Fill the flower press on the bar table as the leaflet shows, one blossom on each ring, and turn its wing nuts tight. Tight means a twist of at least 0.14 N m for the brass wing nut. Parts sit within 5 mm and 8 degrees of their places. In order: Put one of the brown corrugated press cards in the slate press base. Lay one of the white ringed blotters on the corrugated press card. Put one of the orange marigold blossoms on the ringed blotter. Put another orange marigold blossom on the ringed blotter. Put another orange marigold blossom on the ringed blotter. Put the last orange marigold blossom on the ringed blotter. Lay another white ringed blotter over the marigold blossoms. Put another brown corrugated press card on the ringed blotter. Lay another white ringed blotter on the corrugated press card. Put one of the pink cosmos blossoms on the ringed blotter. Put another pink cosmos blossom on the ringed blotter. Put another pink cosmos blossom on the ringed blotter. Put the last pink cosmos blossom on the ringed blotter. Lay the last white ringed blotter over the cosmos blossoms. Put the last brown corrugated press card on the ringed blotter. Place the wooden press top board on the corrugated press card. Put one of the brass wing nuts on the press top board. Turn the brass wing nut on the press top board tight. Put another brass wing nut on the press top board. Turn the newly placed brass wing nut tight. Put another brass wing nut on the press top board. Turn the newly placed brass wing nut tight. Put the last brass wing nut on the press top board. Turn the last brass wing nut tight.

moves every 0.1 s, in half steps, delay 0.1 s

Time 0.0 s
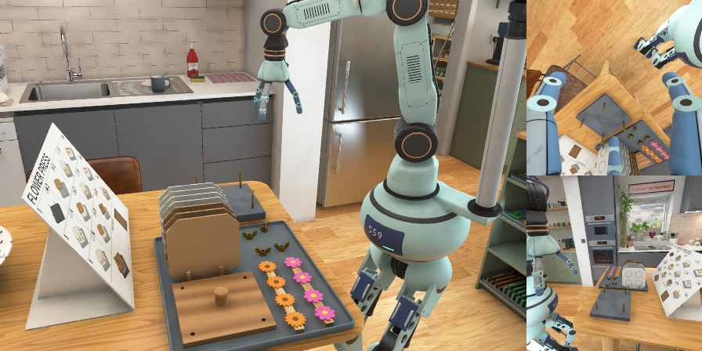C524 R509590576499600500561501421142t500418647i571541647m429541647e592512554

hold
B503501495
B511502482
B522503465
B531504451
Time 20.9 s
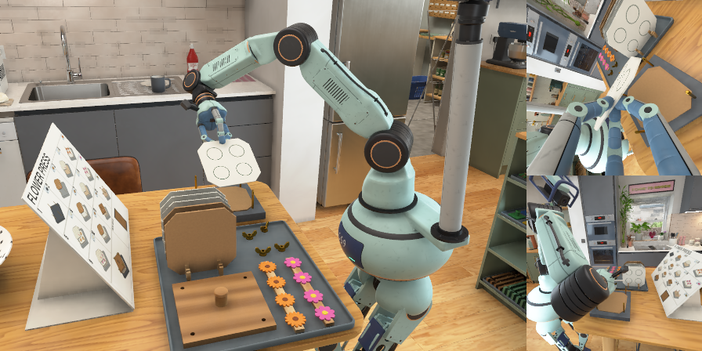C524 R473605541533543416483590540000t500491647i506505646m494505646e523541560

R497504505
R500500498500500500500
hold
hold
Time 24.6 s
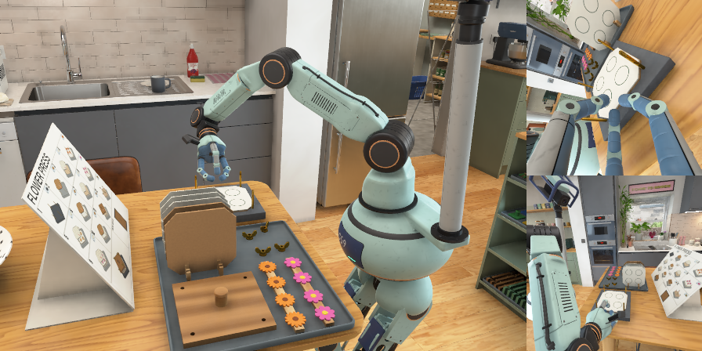C524 R469634551524541412486591538016t500484646i514508647m486508647e514558571

R503448495534500511500t500497500
R504438491552498515500t500495500i505503500m495502500
R505412487563496519500t500487500i512507500m488506500
R505388487571494523500m489506500
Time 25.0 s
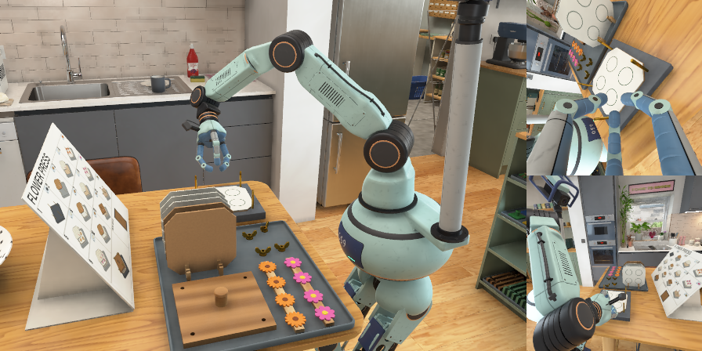C524 R469622550520567429479574564027t500478647i519511647m482511647e528535558

R505374485573492523500
R506372483569492522500
R507372477567490522500
R514384464561490519500
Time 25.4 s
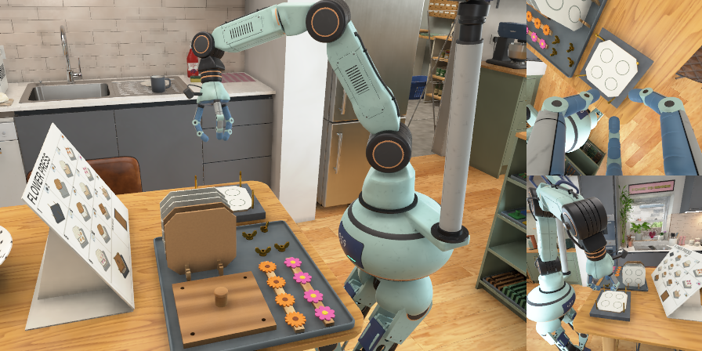C524 R470595548507596474465527590049t500467647i529516647m472516647e550518541

R527422430542490513500
R540468396519490506500
R545492383506488501500
R547498381500488500500
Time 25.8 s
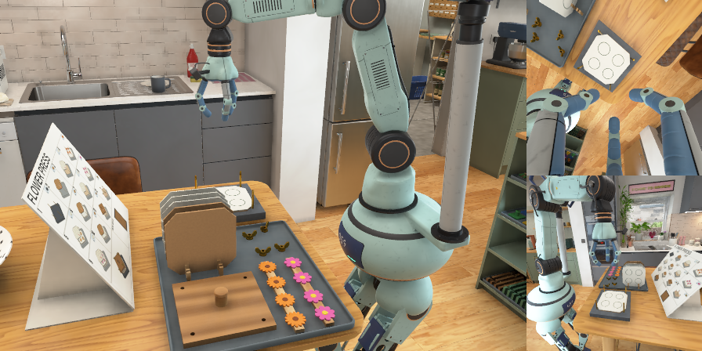C524 R475582534500600500458500591050t500467647i529517647m472516647e561513534

R547500379498490498500
R547502379498490498500
R548504377496488497500
R547502379496490497500
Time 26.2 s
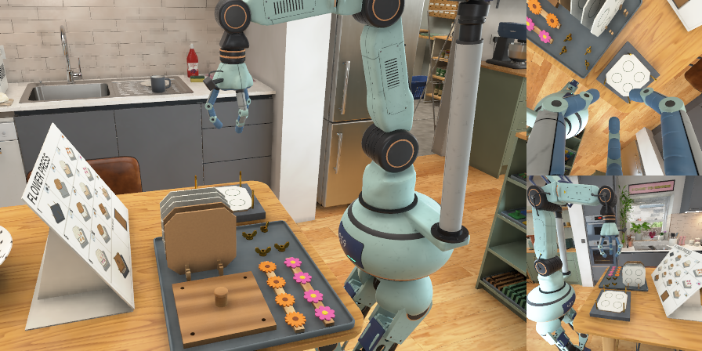C524 R486581505499600502450498587050t500467647i529517647m472516647e569511530

R550502378498490498500
R548504377498490498500
R545504379496490497500
R545508381496488497500
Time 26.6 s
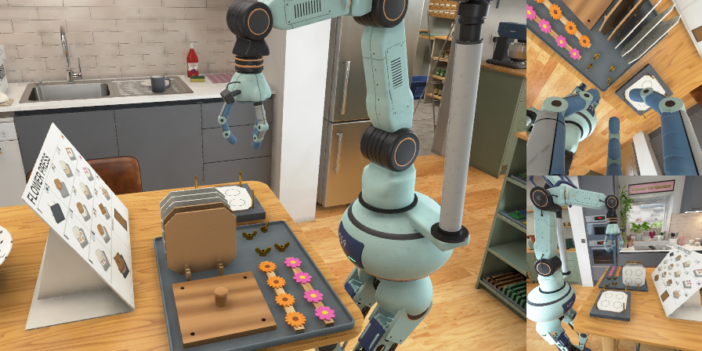C524 R496581478499600502443498582050t500467647i529517647m472516647e567512525

R543530392498488498500
R537560408498488498500
R523594439496488499500
R510620471496488499500
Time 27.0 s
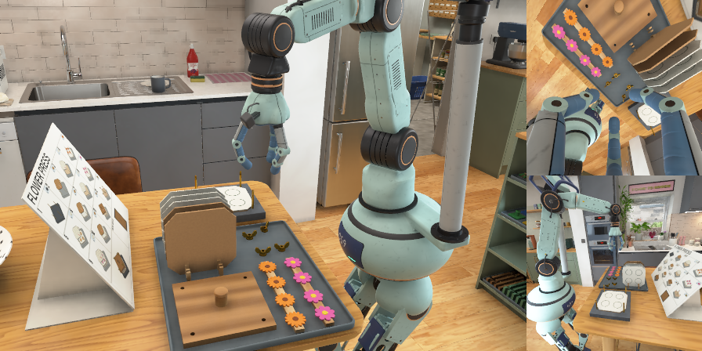C524 R505590456499600501436498577050t500467647i529517647m472516647e563515517

R504632489498490498500
R504632491498490498500
R504618491498490500500
R504604493498492500500
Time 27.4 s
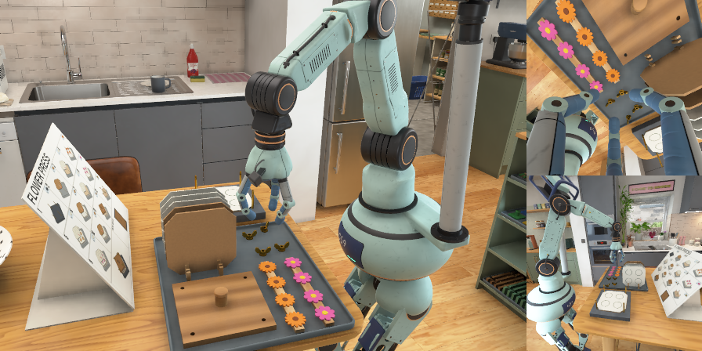C524 R506617453500600501430499572050t500467647i529517647m472516647e557519510

R503582495498494500500
R503556496500496500500
R502530500
R500510500
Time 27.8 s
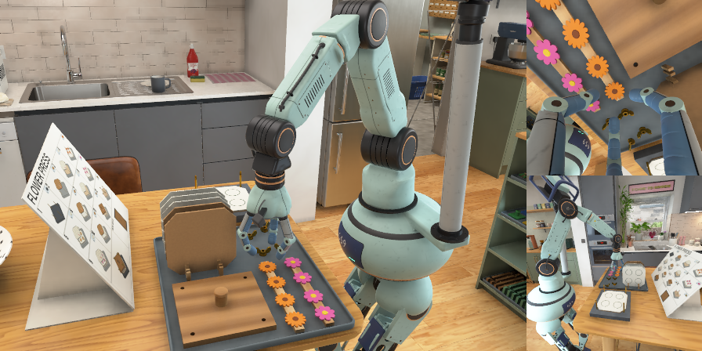C524 R507633451500600501427500569050t500467647i529517647m472516647e553522506

hold
hold
hold
R502514500498498500500t500498500i501501500m499501500
R504526503
